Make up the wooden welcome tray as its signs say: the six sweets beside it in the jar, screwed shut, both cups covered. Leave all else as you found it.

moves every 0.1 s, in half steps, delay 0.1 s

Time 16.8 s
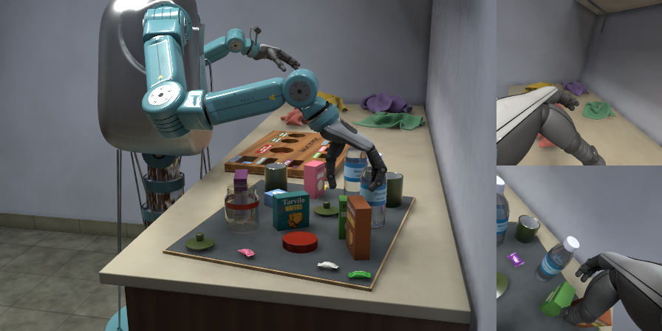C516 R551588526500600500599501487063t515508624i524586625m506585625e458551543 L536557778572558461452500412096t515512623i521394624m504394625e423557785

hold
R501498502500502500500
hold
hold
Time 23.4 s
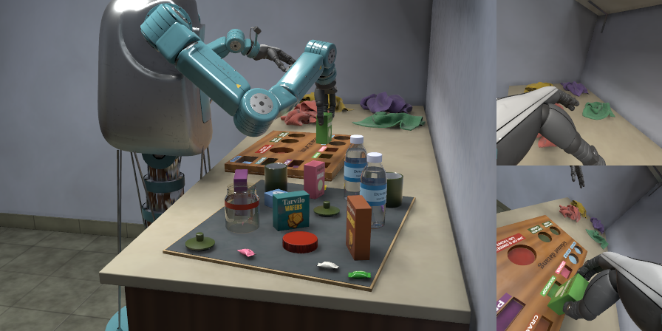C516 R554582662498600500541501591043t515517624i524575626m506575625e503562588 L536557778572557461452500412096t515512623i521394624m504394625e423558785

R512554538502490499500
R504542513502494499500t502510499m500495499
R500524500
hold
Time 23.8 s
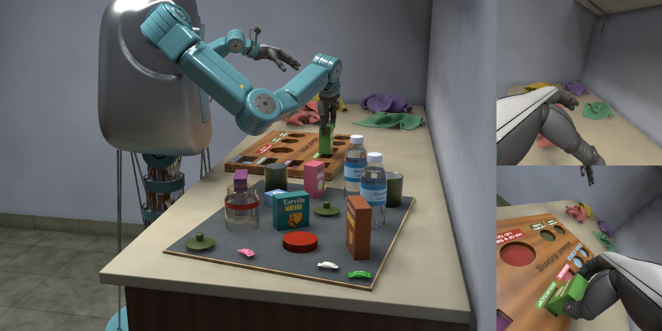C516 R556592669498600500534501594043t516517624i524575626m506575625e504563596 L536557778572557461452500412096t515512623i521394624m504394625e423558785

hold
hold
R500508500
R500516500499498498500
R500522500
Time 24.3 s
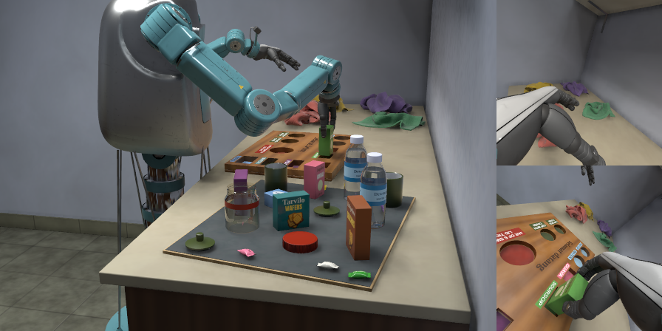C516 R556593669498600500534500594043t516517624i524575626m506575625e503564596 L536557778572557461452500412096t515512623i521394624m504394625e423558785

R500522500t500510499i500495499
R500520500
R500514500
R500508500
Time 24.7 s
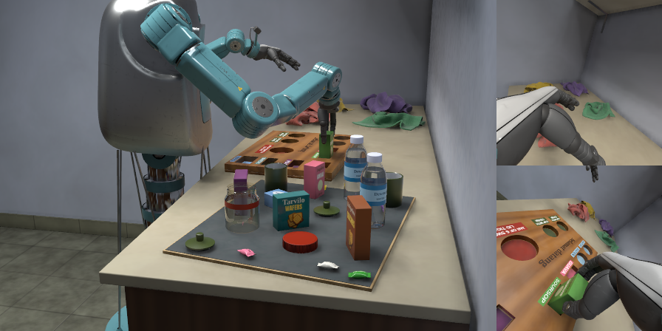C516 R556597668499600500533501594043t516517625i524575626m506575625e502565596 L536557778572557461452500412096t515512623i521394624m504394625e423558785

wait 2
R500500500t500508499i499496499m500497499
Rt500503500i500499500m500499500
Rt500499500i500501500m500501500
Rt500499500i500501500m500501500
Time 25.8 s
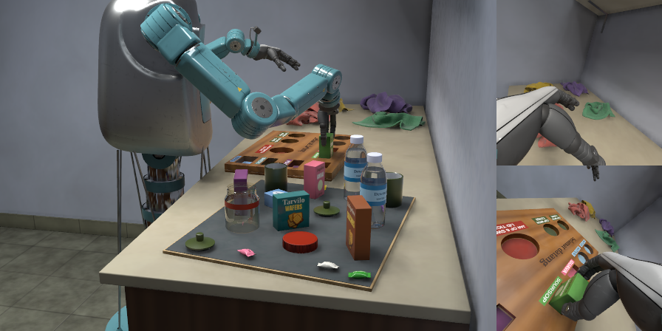C516 R556598669499600500533501594051t516513625i524579626m506579625e502565596 L536557778572557461452500412096t515512623i521394624m504394625e423558785

hold
R500498500
R500482500
R500466500
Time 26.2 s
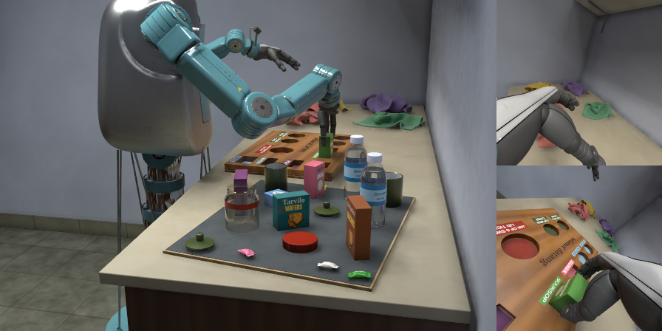C516 R556598669499600500533501594058t515510625i524583625m506583625e502565596 L536557778572557461452500412096t515512623i521394624m504394625e423558785

R501452493500502500500
R501446479501504502500t500498500i500503500m500503500
R502450450501508502500t500494500i500506500m500506500
R505462421500514500500
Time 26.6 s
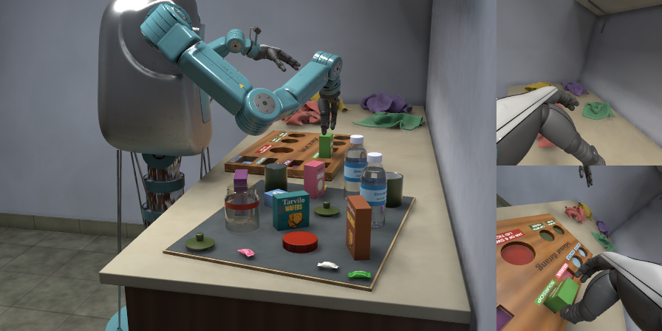C516 R557588666498600500535500594060t515509625i524585626m506585625e504563594 L536557779572557461452500412096t515512623i521394624m504394625e423558785

R506472401500518500500
R507476394498520501500
R506478392498520501500
R508482391500522500500
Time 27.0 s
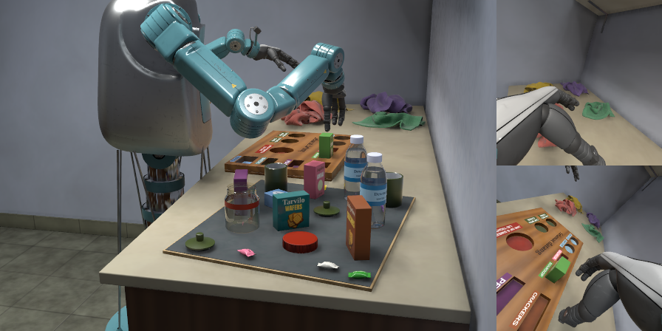C516 R558582645499600500548501588069t515505625i524589625m507589625e501561581 L536557778572557461452500412096t515512623i521394624m504394625e423558785

R508482391500524500500
R506480392500524500500
R507480394498524501500e465486448
R507480394498526501500
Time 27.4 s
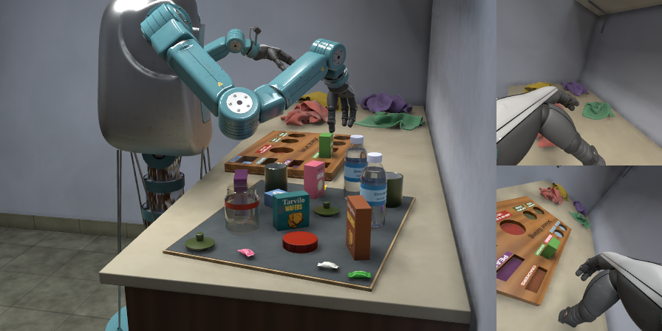C516 R559577622499600501562500579069t515505625i524589625m507589625e493558567 L536557778572557461452500412096t515512623i521394624m504394625e423558785

R507482394500526500500
R507480394499526498500
R507482394500526500500
R507480394498526501500
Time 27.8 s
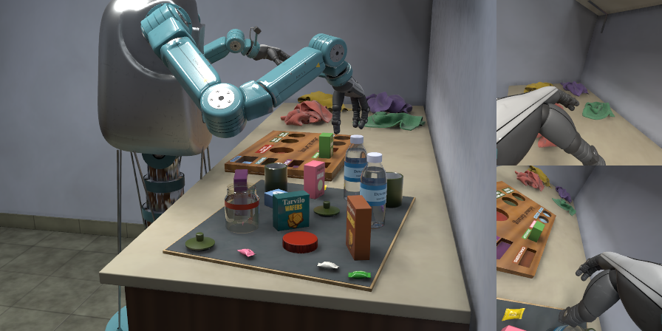C516 R561573599500600501576500565069t515505625i524589625m507589625e485554557 L536557778572557461452500412096t515512623i521394624m504394625e423558785

R507480394498526501500
R507480394499526498500
R507482394499524498500
R506482392498522501500
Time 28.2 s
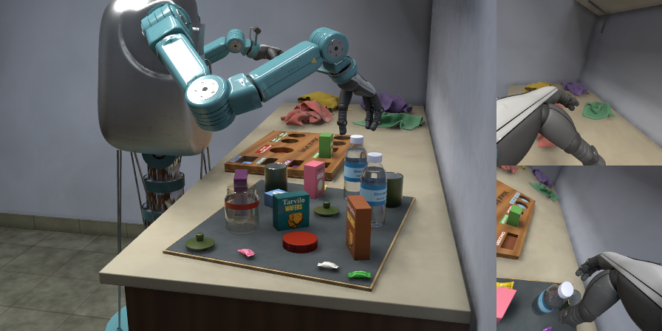C516 R562569576500600501587500550069t515505625i524589625m507589625e479549549 L536557778572557461452500412096t515512623i521394624m504394625e423558785

R506480392498522501500
R508480391500522500500
R508490395499520498500
R506502405497516499500
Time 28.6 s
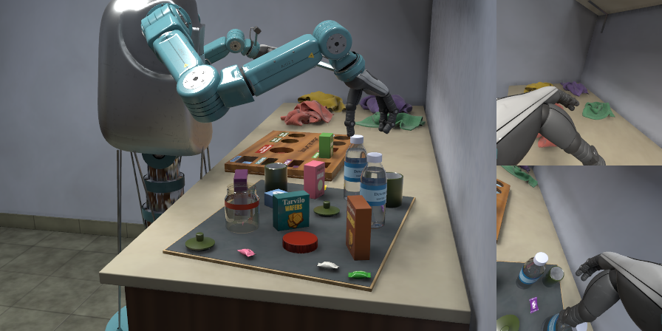C516 R564565553500600501594500535069t515505625i524589625m507589625e476543544 L536557778572557461452500412096t515512623i521394624m504394625e423558785

R505514433497510499500
R502524463498506501500
R500520487500504500500
R500508496
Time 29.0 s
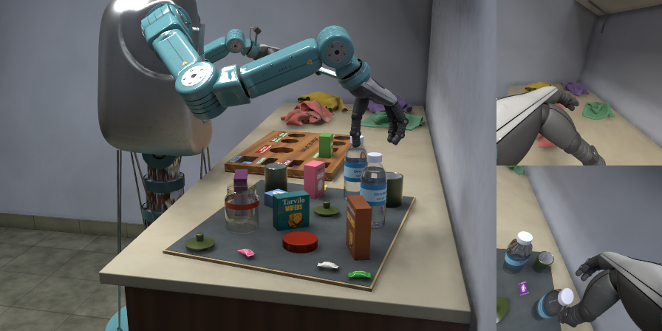C516 R565569541500600500596500529069t515505625i524589625m506589625e476541543 L536557778572557461452500412096t515512623i521394624m504394625e423558785

hold
hold
R501516502
R501534502
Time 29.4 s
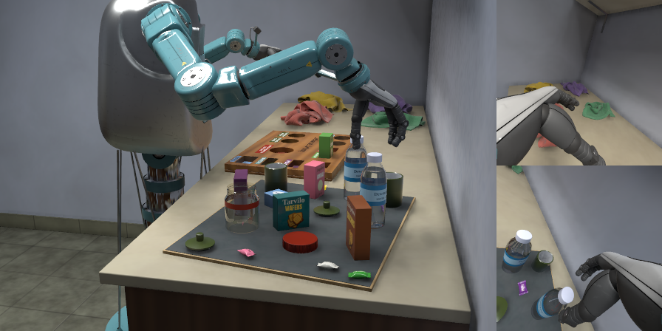C516 R565569541500600500596500528069t515505625i524589625m506589625e475542543 L536557778572557461452500412096t515512623i521394624m504394625e423558785

R500552500
R500560500
R498564501
R500558500
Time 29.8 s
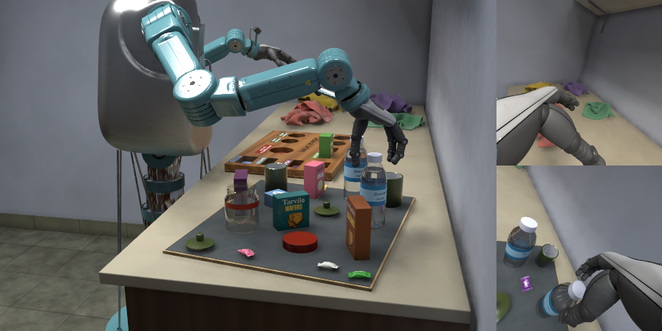C516 R565580541500600500596500528069t515505625i524589625m506589625e474545545 L536557778572557461452500412096t515512623i521394624m504394625e423558785

R500542500
R501528502
R500512500
hold
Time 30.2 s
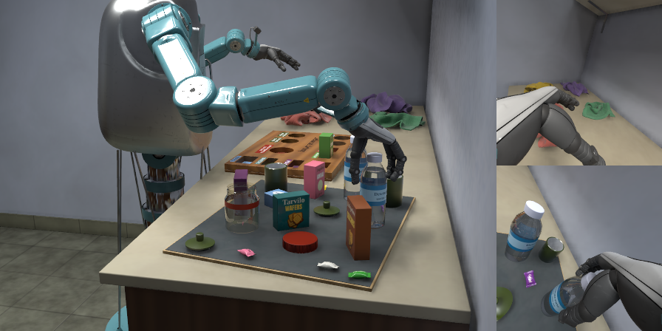C516 R565588541500600500596500528069t515505625i524589625m506589625e473549546 L536557778572557461452500412096t515512623i521394624m504394625e423558785

R500500500
Rt500501500i500498500m500497500
Rt500503500i500495500m500495500
Rm500495500
Rt500503500i500495500m500495500
Rt500503500i500495500m500495500
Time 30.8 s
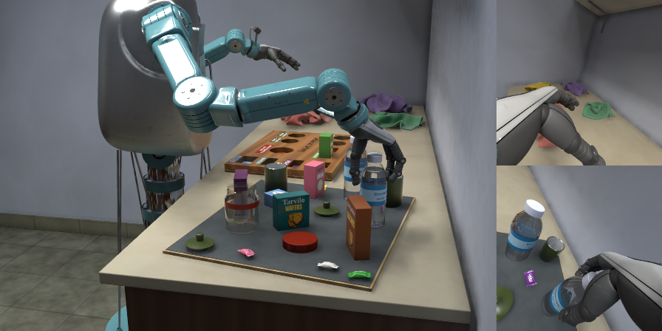C516 R565589541500600500596500528063t515507625i524585625m506585625e473549546 L536557778572557461452500412096t515512623i521394624m504394625e423558785

Rt500503500i500495500m500495500
Rt500503500i500495500m500495500
Rt500504500i500495500m500495500
Ri500495500m500499500
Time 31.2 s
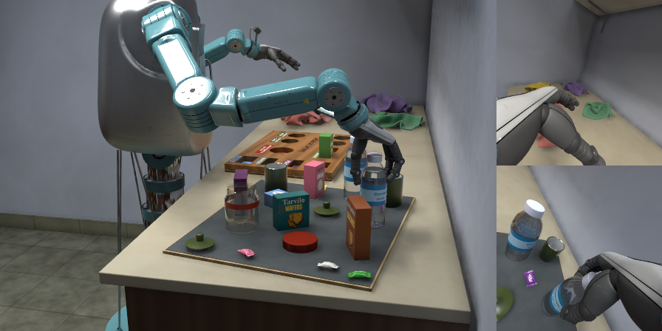C516 R565589541500600500596500528054t515510625i524579626m506579625e473549546 L536557778572557461452500412096t515512623i521394624m504394625e423558785

Rt500499500i500498500m500501500
Rt500505499i499498499m500497499
Rt500512499i499495499m500493499
R500498500t501517498i499492499m500492498
R500484500
R500466500t501517498i499491499m500491498
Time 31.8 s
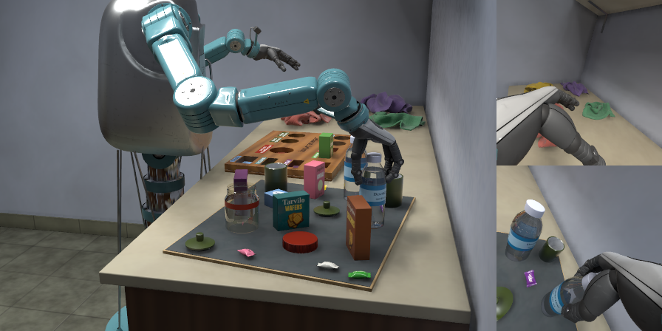C516 R565589541500600500596500528048t515513624i524576625m506576625e473549546 L536557778572557461452500412096t515512623i521394624m504394625e423558785

R500438500
R500416500
R500402500
R500394500
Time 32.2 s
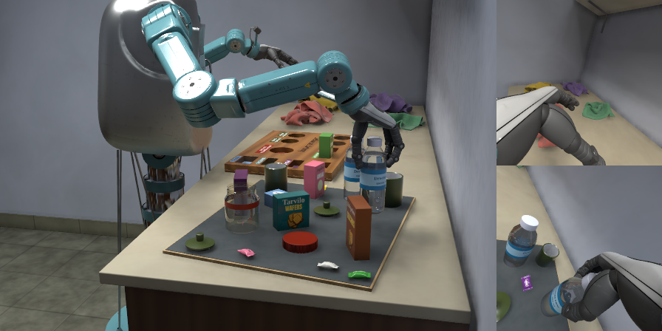C516 R565577541500600500596500528047t516513624i524575625m507575625e474545545 L536556778572557461452500412096t515512623i521394624m504394625e423558785

R500392500
R500394500
R500400500
R500410500
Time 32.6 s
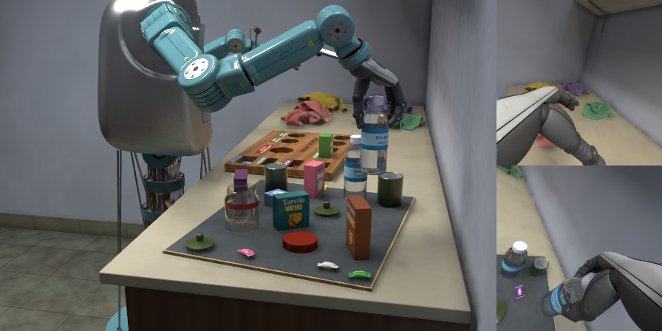C516 R565555541500600500596500528047t516513624i524575625m507575625e479536543 L536557778572557461452500412096t515512623i521394624m504394625e423558785

R500432500
R500454500
R500476500
hold
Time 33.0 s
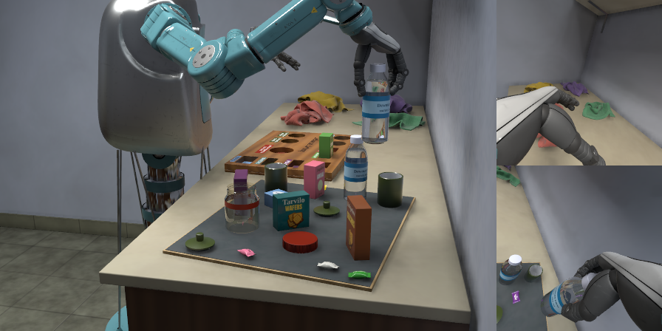C516 R565541541500600500596500528047t516513624i524575625m507575625e484530543 L536557778572557461452500412096t515512623i521394624m504394625e423558785

hold
hold
B498506501
B493517502
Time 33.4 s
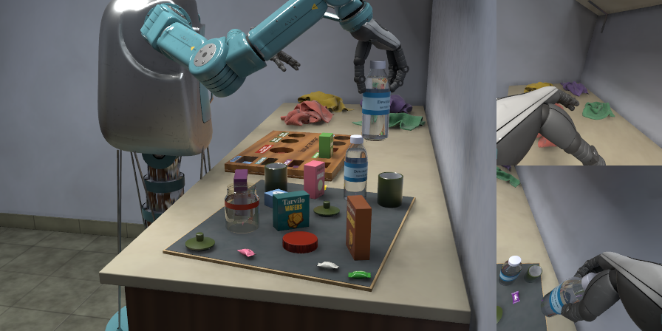C516 R565540541500600500596500528047t516513624i524575625m507575625e484530543 L536557778572557461452500412096t515512623i521394624m504394625e423558785

B488530503
B484541504
R498494505 B481549505
B479554506
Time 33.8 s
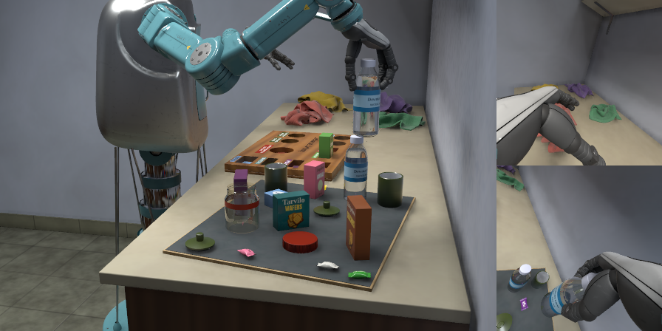C516 R561540553500600500596500529047t516513624i524575625m507575625e480530555 L531556791572557462453500412096t515512623i521394624m504394625e417558796

B478557506
B478557506
B479555505
B481550505
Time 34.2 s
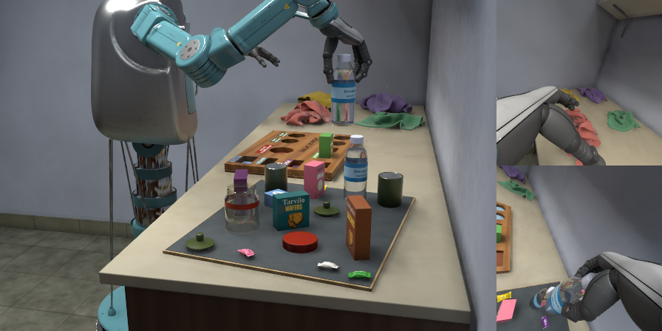C516 R553540581500600500595500531047t516513624i524575625m507575625e472530581 L518557817573557463455500411096t515512623i521394624m504394625e404558820

B484542504
B487532504
B491521503
B496510501
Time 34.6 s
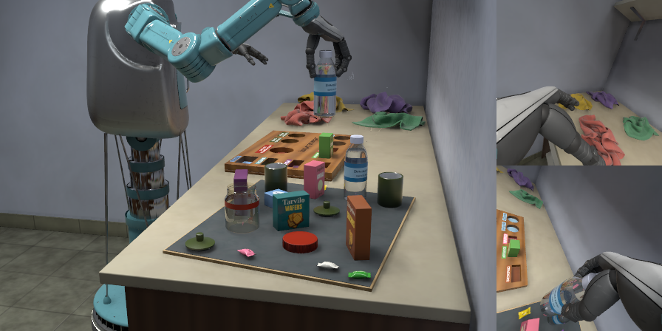C516 R546540602500600500595500532047t516513624i524575625m507575625e465530600 L508557838574557464456500410096t515512623i521394624m504394625e394558839

hold
hold
hold
hold
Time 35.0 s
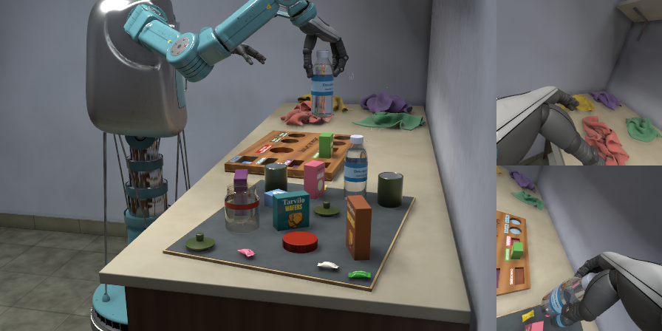C516 R545540603500600500595500532047t516513624i524575625m507575625e464530603 L507557840574557464456500410096t515512623i521394624m504394625e393558841

hold
hold
hold
hold
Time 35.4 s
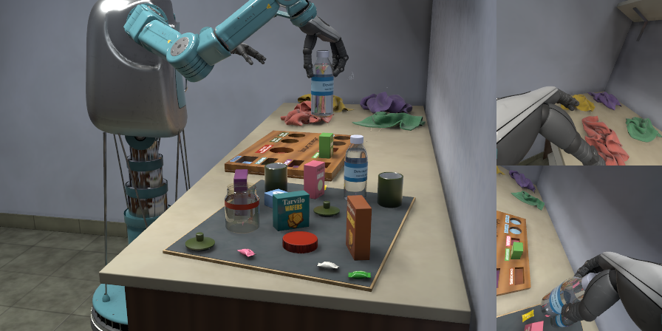C516 R545540604500600500595500532047t516513624i524575625m507575625e464530603 L507557840574557464456500410096t515512623i521394624m504394625e393558841

R503502516
R509508535
R516518561
R523524580
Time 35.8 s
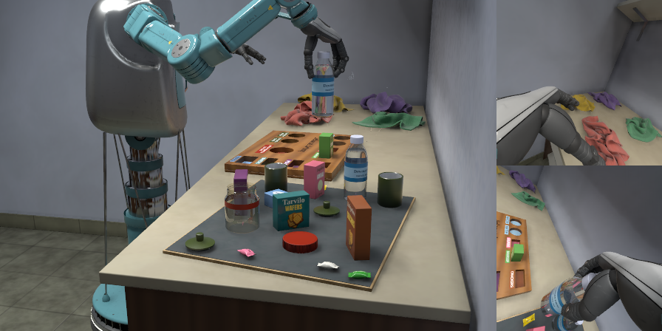C516 R546541609500600500595500532047t516513624i524575625m507575625e465531603 L507556840574557464456500410096t515512623i521394624m504394625e393558841

R525528594
R526528602500502500500
R527530604
R529530603
